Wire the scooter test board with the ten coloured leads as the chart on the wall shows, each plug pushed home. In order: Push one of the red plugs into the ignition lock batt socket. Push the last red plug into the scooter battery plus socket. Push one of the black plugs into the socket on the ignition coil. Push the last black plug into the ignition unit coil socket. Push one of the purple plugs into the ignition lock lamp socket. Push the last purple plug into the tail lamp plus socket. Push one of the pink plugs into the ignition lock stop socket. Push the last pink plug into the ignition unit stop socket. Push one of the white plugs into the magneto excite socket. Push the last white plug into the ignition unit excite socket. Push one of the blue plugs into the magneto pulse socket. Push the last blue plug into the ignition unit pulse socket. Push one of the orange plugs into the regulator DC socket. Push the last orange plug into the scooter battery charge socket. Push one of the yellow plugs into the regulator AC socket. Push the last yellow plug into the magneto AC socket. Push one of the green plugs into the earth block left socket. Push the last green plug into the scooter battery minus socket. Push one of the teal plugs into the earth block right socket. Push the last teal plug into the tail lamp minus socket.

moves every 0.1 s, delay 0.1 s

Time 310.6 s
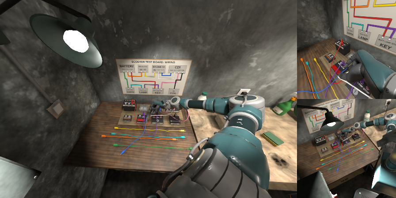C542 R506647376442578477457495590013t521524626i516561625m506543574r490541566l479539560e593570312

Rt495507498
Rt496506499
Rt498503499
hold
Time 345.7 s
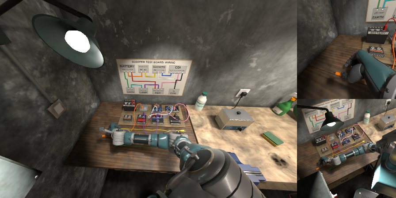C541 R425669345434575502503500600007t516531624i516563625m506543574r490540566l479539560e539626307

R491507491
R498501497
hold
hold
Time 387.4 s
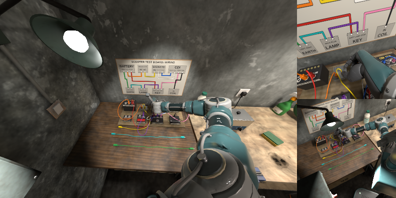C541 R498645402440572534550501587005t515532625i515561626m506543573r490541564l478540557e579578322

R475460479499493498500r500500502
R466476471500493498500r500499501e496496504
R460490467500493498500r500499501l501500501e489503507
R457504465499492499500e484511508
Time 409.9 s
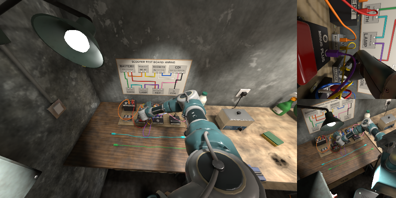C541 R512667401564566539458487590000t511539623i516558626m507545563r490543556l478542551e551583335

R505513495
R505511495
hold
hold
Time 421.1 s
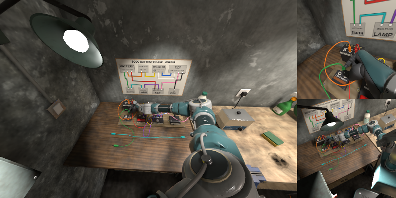C542 R462658387431572493488498599000t512537624i516557626m507545563r490543556l478541551e563589328

hold
hold
hold
Rt510533484
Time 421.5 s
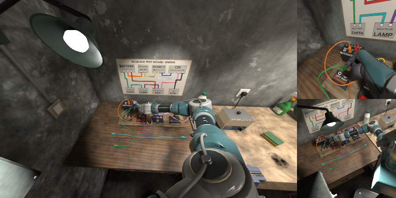C542 R462658387431572493488498599000t510537624i517556626m507545563r490543556l478541551e563589328

hold
hold
R493496498496500500500
R485492497491499499500e482474516
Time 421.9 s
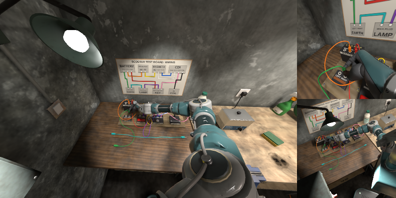C542 R462658387431572492488499599000t510537624i517556626m507545563r490543556l478541551e563589328

R480496498488499498500t512533484e470467521
R482507498486500498500t509533484
R488508499489501499500
R497502501
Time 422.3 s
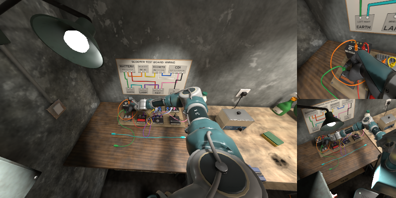C542 R454659386432570478487518598000t510537624i517556626m507545563r490543556l478541551e550576336

R502500498499500499500
hold
hold
hold
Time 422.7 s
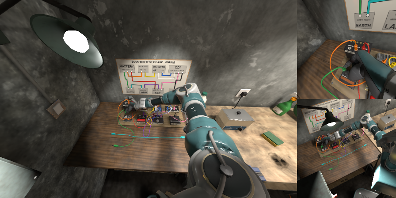C542 R455659387433571477487519597000t509538623i517556626m507545563r490543556l478541551e548574337

hold
R499500497
R499500496
R499500496
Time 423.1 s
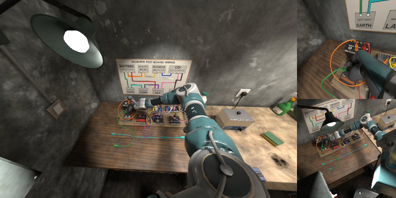C542 R454660387433571477487519597000t507538623i517555626m507545563r490543556l478541551e548574337

hold
hold
hold
hold
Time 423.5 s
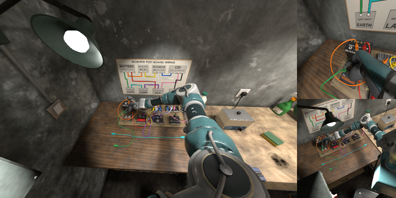C542 R454660386433571477488519597000t504538623i517554626m507545563r490543556l478541551e548575337

Rt513528488i505471485
Rt514525491i504475488
Rt515522493i503479490
Rt516521494i503481491
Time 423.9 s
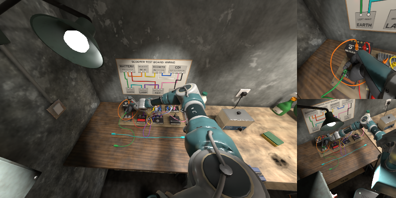C542 R454660386433571477487519597000t500539622i518551625m507545563r490543556l478541551e548575337

Rt516520494i503481491
Rt516519495i503482492
Ri503482492
Rt516519495i503483492
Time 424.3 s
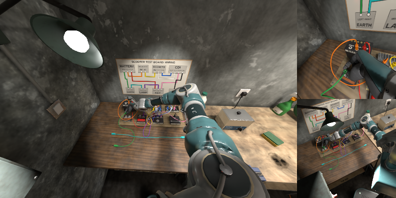C542 R454660386433571477487519597000t500538622i517551625m507545563r490543556l478541551e548575337

hold
Ri502483493
Rt515518495i501484493
hold
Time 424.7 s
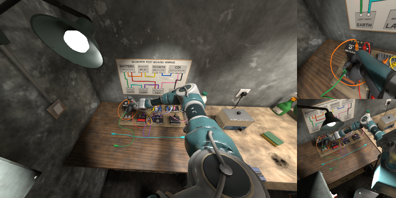C542 R454660386433571477487519597000t501540622i519551626m507545563r490543556l478541551e548575337

R501499497
hold
hold
hold
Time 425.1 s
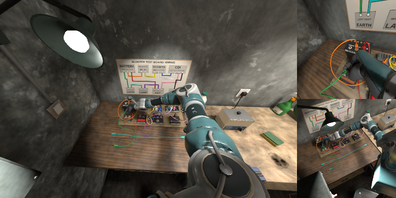C542 R455660386433571477487519597000t501538623i517551625m507545563r490543556l478541551e549575337

R499504498
R499509499500501500500
R499509498
R500507498
R500506498
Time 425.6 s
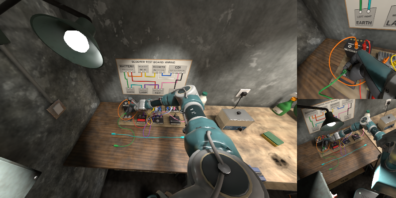C542 R454663387433571478488520597000t501538623i517551625m507545563r490543556l478541551e548577336

R500507497
R500504498
hold
hold
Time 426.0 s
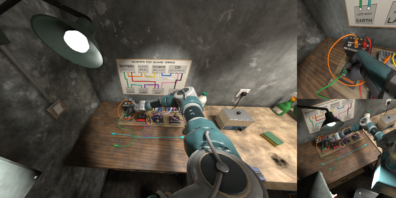C542 R454665387433570478488519597000t501537623i517551625m507545563r490543556l478541551e547579336

hold
R500499497
R500497498
R499496498498504499500
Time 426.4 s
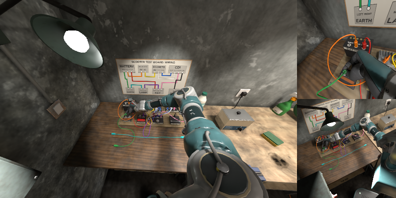C542 R454665387433571478488519597000t501538623i517550625m507545563r490543556l478541551e547579336

R499496498495508498500
R500498497492511498500
R499498498491512497500
R498499498490513496500
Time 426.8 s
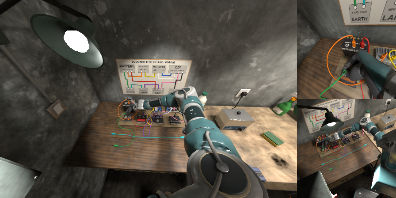C542 R454664387432570480501528596000t501538623i517550625m507545563r490543556l478541551e547579336

R498498499490514496500
R499499498490515496500
R499499498490515496500
R499499499490514496500
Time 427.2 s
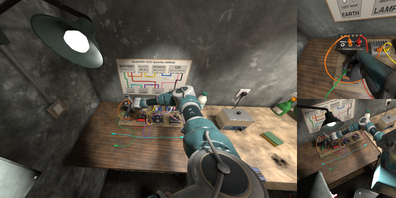C542 R454664387432572484525543587000t501538623i517550625m507545563r490543556l478541551e544578337

R500498500490513496500
R500499499492511497500
R500499499494509498500
R500499499496506498500
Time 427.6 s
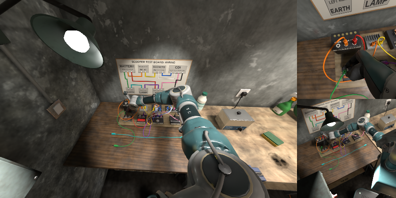C542 R454664388433573486540551577000t501538623i517550625m507545563r490543556l478541551e541577337

hold
hold
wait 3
R500499499
hold
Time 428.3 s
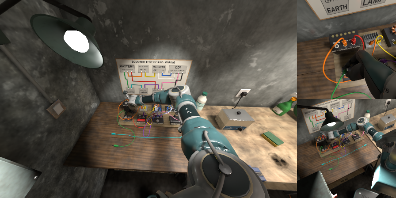C542 R454664388434574487543552574000t501538623i517550625m507545563r490543556l478541551e539577338

hold
hold
R500501498
R501503498
R501504499e497501500
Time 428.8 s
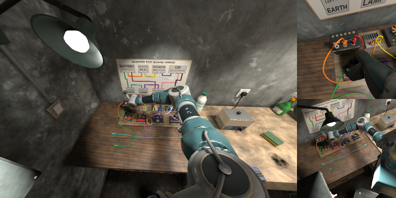C542 R454664388434574487543552574000t501538623i517550625m507545563r490543556l478541551e539577338

R501505499e496501500
R500505499
R500506498
hold
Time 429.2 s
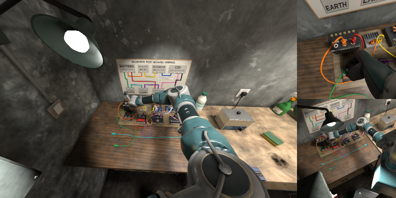C541 R454666389433574487543552574000t501537623i517550625m507545563r490543556l478541551e538578338

hold
hold
R500503498
R501503497
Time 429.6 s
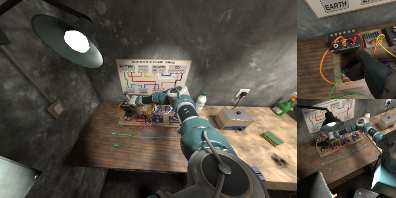C541 R454666389433573487543552574000t501537623i517550625m507545563r490543556l478541551e538578338

R501504497
hold
R499504498
hold
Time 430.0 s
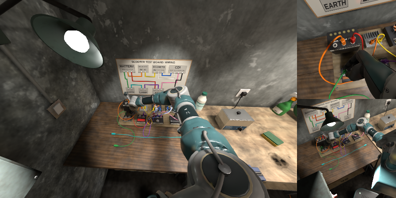C542 R454667389433573487543552574000t501537623i517550625m507545563r490543556l478541551e538578338

hold
hold
R500504498
R500505498
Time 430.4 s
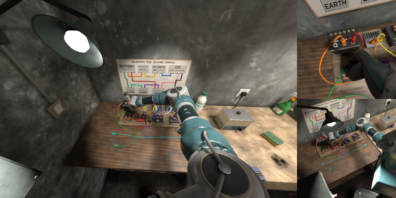C541 R454667389433573487543552574000t501537623i517550625m507545563r490543556l478541551e538578338

R500506497
R500507497
R500508497
R501509497
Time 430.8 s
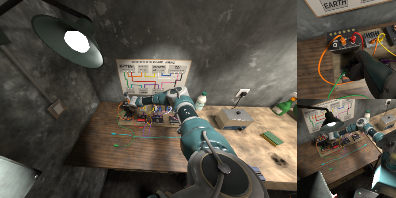C541 R454667389433573487543552574000t501536623i518549625m507545563r490543556l478541551e537579338

hold
hold
hold
R500502497500500500500t515520495i502490495m500500501l500500501
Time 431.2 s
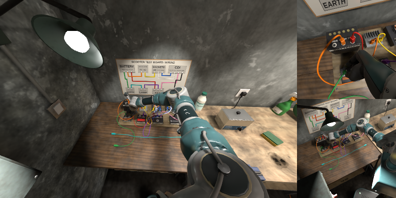C541 R454668389433573487543552574000t501535623i518547624m507545563r490543556l478541551e537579338

R500499498t514510498i500500499m500499505r500499502l501498502
R500498499501500500500t513500500i498510501m500499509r500498507l501498505
R500499499502499500500t512495501i497513501m499501507r500498508l501498507
R500499499506494500500t513496501i498512501m499500506r500499506
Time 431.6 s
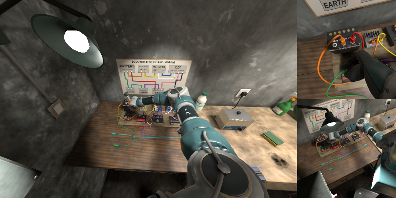C542 R455668388433573487542552575003t507532624i517557625m506544571r490541562l479539556e539579337

R498496498511490500500t512498500i498507500r500500504l500500503
R498496498513487500500t510501500i498502500r500500502l500500502
R498497497514487500500t508502500i499500500
R499498497514487501500t506503500i500499500
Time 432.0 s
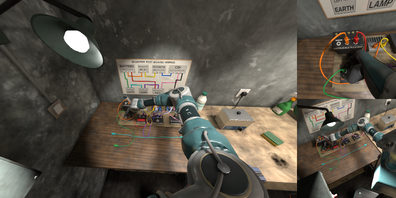C542 R454667388436576488528537588011t516528625i515563625m506544574r490540566l478539559e542579337

R499497497513487502500t505504499
R500498497513487502500t502504499e510504497
R500498496513487503500t501504499
R500498496513487504500t499503500
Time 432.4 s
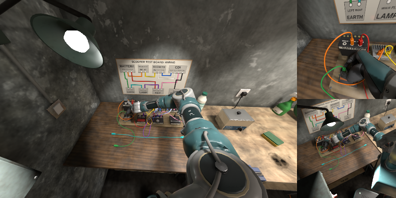C542 R454666387436576490511522597008t520531624i516563625m506544574r490540566l478539560e545580336

R500499496513487505500t498502500
R500499496513487506500t497500500
R501499497512488506500t497499500
R501500498508493503500t497499500
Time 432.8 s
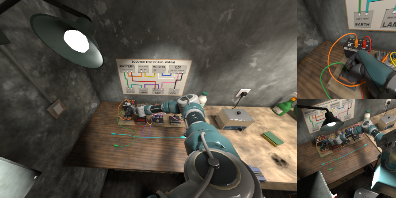C542 R454666386431572491489501599006t517532624i516563625m506544574r490540566l478539560e553589331

R500500499503498501500t498499500
hold
hold
R500499498t500502500i500497500
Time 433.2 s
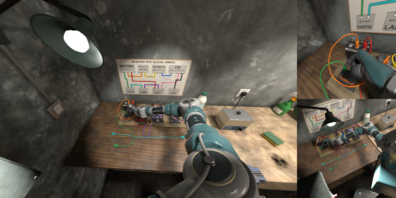C542 R454666387431572492487499599007t515531624i516563625m506544574r490540566l478539560e553591330

Rt500504500i500495500
Rt500504500i500495500
Rt500504500i500500499
R499499498t499500500i500498500
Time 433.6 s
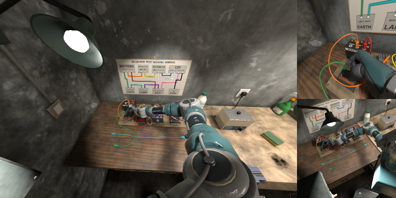C542 R454666386431572492487499599002t515534624i516559626m506544574r490540566l478539560e553591330

Rt501513496i502485495m500500499r500500499l501501499
Rt503526489i505472488m501500497r500500497l501500497
R500499499t505535482i508465480l501500497
Ri507466481m500500497r500500497l501500497
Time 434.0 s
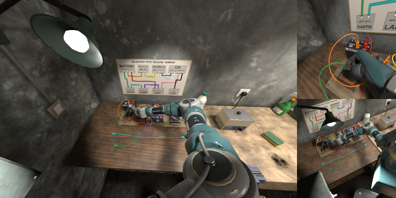C542 R454666386431572492487499599000t515536624i516557625m507544572r490540564l479539557e553591330

Rm500500497r500500497l501500497
Rm500500497r500500497
R501502498499500500500i507465480m500500497r500500497l500500498
R502506498
